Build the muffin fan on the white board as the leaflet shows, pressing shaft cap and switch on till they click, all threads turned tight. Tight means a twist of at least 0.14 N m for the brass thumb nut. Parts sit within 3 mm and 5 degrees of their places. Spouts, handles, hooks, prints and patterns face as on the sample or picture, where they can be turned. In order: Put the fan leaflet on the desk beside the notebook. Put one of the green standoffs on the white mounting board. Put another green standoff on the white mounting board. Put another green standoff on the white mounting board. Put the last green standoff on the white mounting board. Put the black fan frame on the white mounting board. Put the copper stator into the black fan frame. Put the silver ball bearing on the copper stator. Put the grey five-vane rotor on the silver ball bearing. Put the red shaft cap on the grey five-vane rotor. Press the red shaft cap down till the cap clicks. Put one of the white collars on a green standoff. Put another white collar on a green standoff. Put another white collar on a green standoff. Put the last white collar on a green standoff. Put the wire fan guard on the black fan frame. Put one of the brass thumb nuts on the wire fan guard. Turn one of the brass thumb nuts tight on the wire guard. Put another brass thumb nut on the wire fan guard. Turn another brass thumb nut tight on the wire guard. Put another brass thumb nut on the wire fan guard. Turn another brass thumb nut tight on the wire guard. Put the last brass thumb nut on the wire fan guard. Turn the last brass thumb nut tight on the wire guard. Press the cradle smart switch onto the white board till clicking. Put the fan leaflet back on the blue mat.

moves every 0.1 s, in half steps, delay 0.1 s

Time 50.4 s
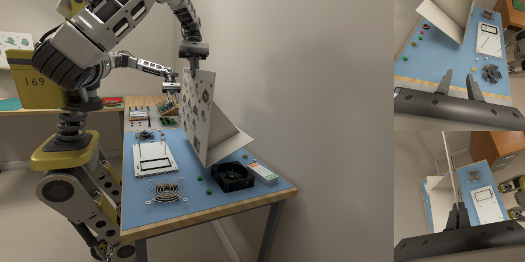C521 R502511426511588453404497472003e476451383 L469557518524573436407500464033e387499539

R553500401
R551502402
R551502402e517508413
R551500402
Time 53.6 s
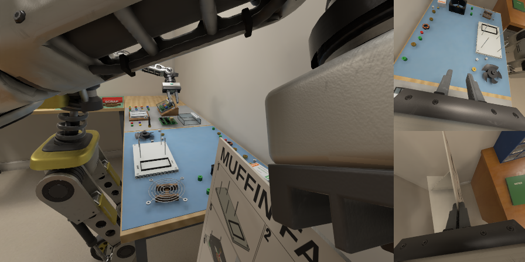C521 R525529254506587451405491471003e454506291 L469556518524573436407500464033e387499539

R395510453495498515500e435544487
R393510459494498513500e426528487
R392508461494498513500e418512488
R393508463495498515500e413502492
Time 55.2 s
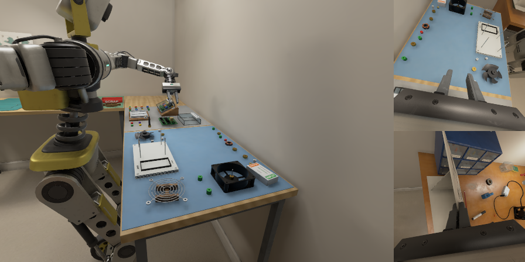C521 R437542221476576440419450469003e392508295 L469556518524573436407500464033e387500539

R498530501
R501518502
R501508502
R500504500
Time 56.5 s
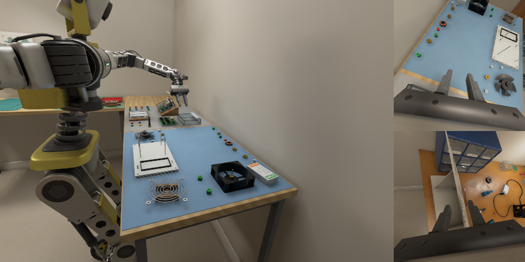C521 R441539230478577440419451467040e390507296 L488563520533578447417497444033e405497538

R583512573522480489500 L597542511508466503500
R592522573523476487500e529518486 L598544513507464501500
R592522573523476487500e535524486 L598544513504464500500
R591520576523476487500e535524486 L595546512502464499500
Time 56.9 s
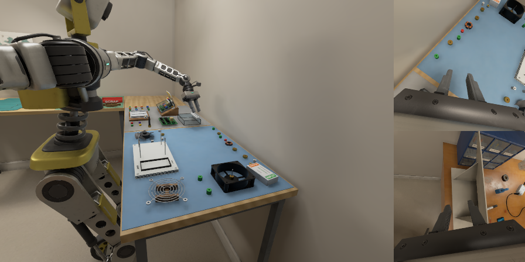C521 R456540243491585448421462451040e394509294 L507570521541581458431498428033e418499534

R591520576520474486500e538522487 L593548512504466499500
R591520576517474484500 L584546512503470497500
R592518573517474483500 L573540510501474497500
R590518574517474483500e539520491 L551534508501480497500
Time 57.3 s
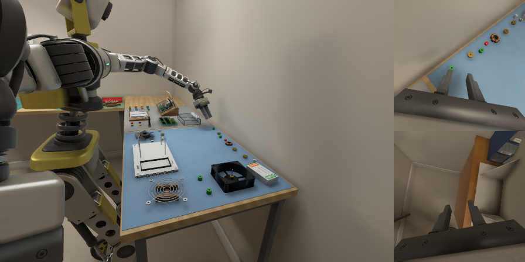C521 R476545259509592461429478433040e402514291 L526580523550581470450499413033e434506526

R590518574516474481500 L530526505501488497500
R584516570514476481500 L512516504
R570512562511480485500 L503508501
R545506553506484493500e528504495 L500504500
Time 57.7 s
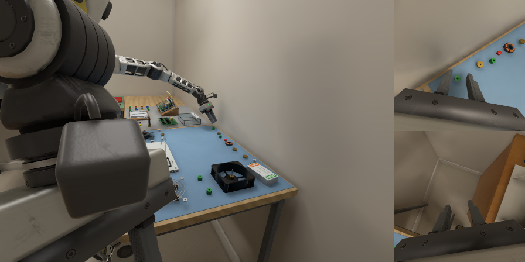C521 R495549274527593475441495419040e410516289 L533586524554581476459500409033e440512520

R519500548501486504500e524498495
R511500566501484514500e538488491
R512506590502480521500e556482490
R515510602501478523500
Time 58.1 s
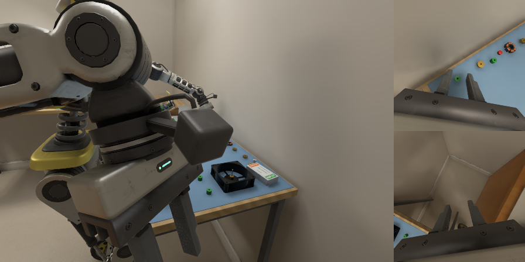C521 R502549289527595482453496412040e420514287 L533586524554581476459500409033e440512520

R514512606501476523500
R514516606503474523500
R514516606504474522500
R514518606507476523500
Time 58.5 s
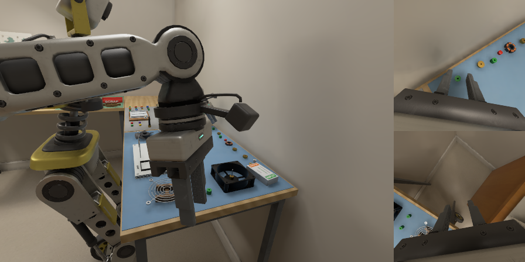C521 R505552309515598486468491406040e433510286 L533586524554581476459500409033e440512520

R514518606507476523500
R516518605506476521500
R515520604508474520500
R515522604510474520500
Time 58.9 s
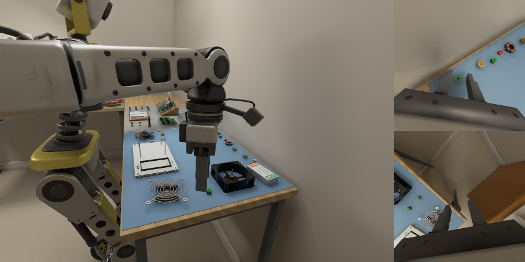C521 R509556332501600491488491401040e453504290 L533586524554581476459500409033e440512520

R514522600509476518500
R512522584508480514500e570484545 Le500500500
R510520563506486510500
R507514538505492507500
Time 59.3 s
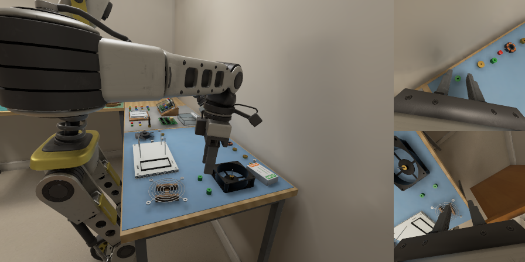C521 R512561352488599496506497400040e471501300 L533587524554581476459500409033e440512520

R503512518503496503500
R501506504
R500502500
hold
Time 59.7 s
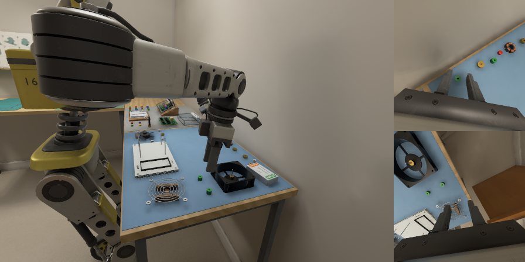C521 R513563357485599498510500400040e476500303 L533586524554581476459500409033e440512520

hold
L498512501
L497524499
L497536499
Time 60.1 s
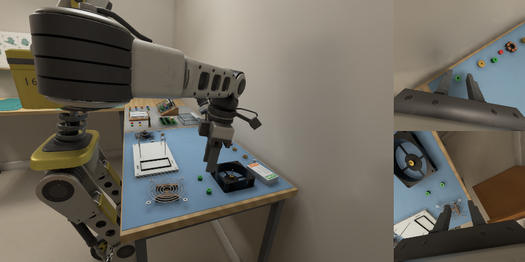C521 R513563357485599498510500400040e476500303 L533589524554581476459500409033e441514519

L499542498
L500536500
L500524500
L500510500
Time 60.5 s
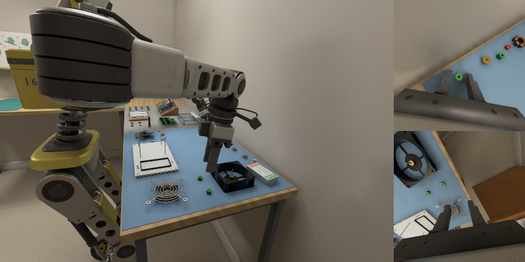C521 R513563357485599498510500400040e476500303 L533596524554581476459500409033e442519517

hold
hold
L500500500500500500467
hold
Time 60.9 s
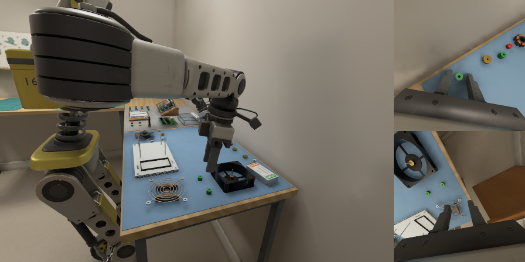C521 R513563357485599498510500400040e476500303 L533596524554581476459500409030e442520516

hold
hold
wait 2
L496484495
L488468486501504502500
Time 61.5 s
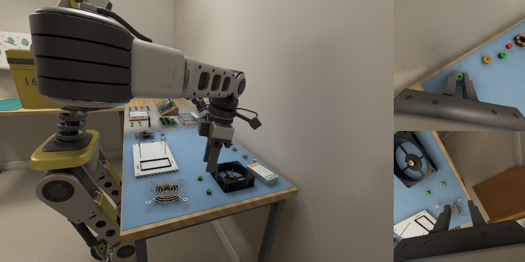C521 R513563357485599498510500400040e476500303 L533596524554581476459500409014e442520516

L467456466501512504500
L448456445501518504500
L432458432501520504500
L427462426501522504500e448444536
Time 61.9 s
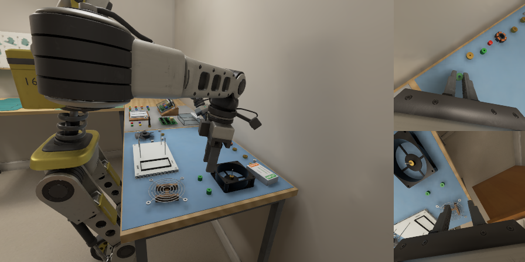C521 R513563357485599498510500400040e476500303 L525587516550582472451501413014e436509524

L426464422501524504500e447456530
L427466419501526504500e452474526
L425468420499526503500e453484523
L428468421499526503500e456488520
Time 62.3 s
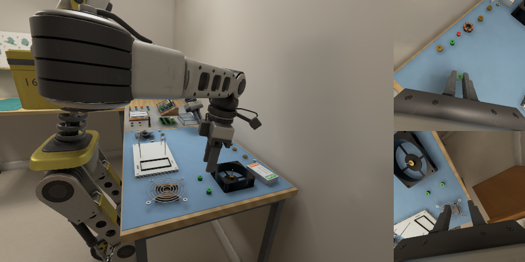C521 R513563357485599498510500400040e476501303 L509580499543583465437501423014e425499531

L425472420499526503500e459492516
L425474420498526501500e462494513
L425474420498526501500e466492511
L425476420498524501500
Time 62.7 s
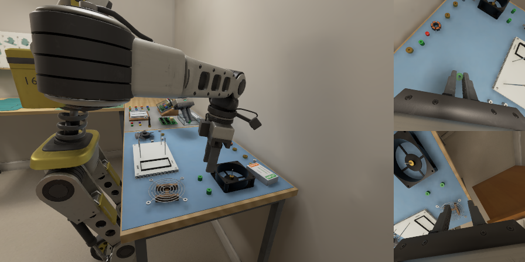C521 R513563357485599498510500400040e476500303 L492574483535583458423500436014e416496535

L425476420497524499500e473498509
L423480421497526499500e477506507
L425480420497526499500
L428482421495524498500
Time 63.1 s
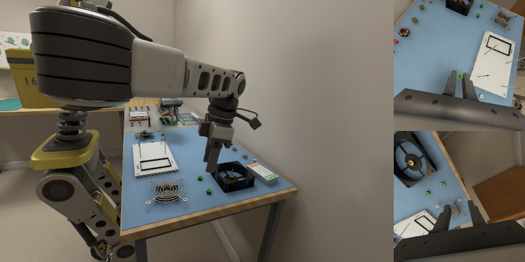C521 R513563357485599498510500400040e476500303 L476569466528583451413500451014e410496537

L437490433496520500500
L451496448497516499500
L470506469497510499500
L488514486
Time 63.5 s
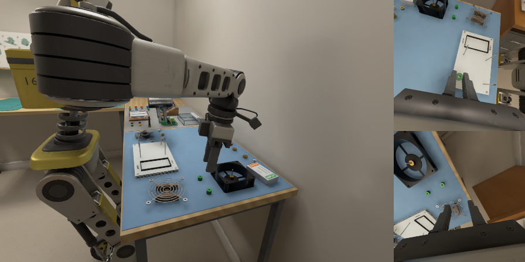C521 R513563357485599498510500400040e476500303 L463567453522581445407500464014e411496536

L496514495498502501500
L500510500
L501508502
L500506500
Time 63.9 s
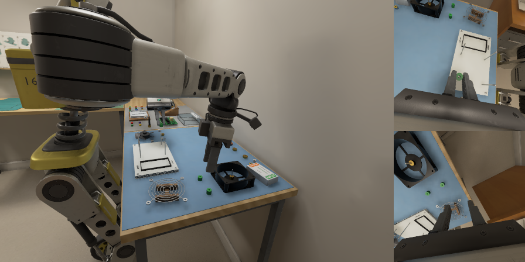C521 R513563357485599498510500400040e476500303 L463569452521580444407500464014e412497536

L500504500
hold
hold
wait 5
L497508499502500499500
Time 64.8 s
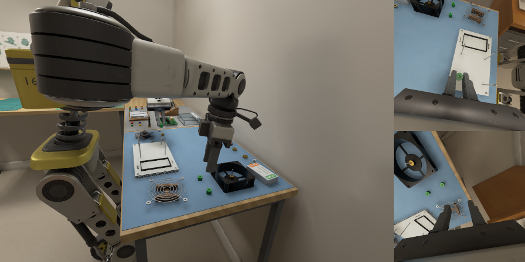C521 R513563357485599498510500400040e476500303 L463570452521581444407500464014e412498536

L497514499
L497518499
L497520499e502520499
L499532498
